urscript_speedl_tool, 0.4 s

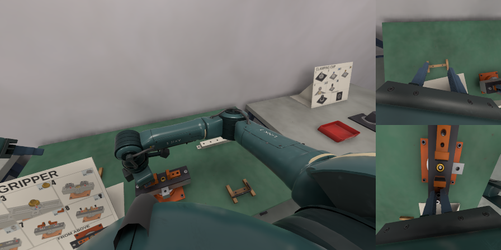R -151 458 194, -2 100 0, 58 1 -81, 12. L -488 321 225, 1 87 49, 100 -1 0, 48. Base. Head -17 43. Camera 1425, 0 68 73, 100 0 0

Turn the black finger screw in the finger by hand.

speedl(in_tool([-0.002, 0.002, 0.000, 0.00, 0.00, -2.07]), a=5) # right
rq_move(193) # right
speedl(in_tool([0.000, 0.000, 0.000, 0.00, 0.00, 0.00]), a=5) # left
rq_move(145) # left
set_base([0.000, 0.000, 0.000])
set_head([0.00, 0.00])
